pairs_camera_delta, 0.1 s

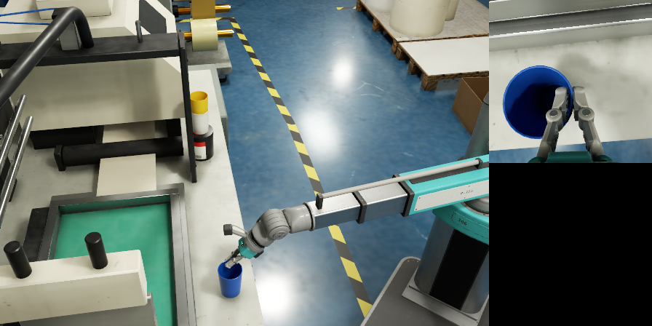R -46 293 1459, -67 62 41, -11 -62 78, 4. Camera 2117, 0 -78 -63

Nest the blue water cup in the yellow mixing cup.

position x=+0 y=-18 z=-15 grip=-4
